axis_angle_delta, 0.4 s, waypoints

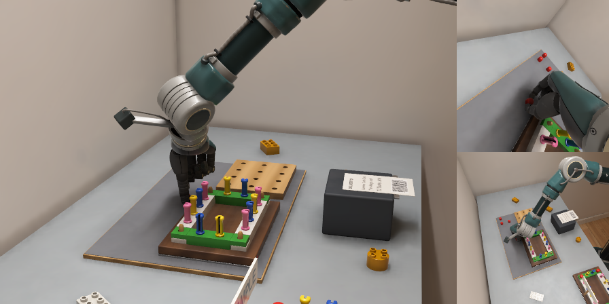R 268 -732 25, -1 0 -100, -64 -77 0, 5, tips 15 32 125, 16 60 126, 6 43 74, -10 40 66, -21 39 59. Base. Camera 829 74 443, -60 -73 -33, -77 64 0

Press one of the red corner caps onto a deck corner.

position: 0.0 0.0 0.5; gripper: 0.0; thumb: 0.0 0.8 -0.3; index: 0.1 -0.8 -0.3; middle: 0.0 0.0 -0.3; ring: 0.0 0.0 -0.3; little: 0.1 0.0 -0.3
base: 0.0 0.0 0.0
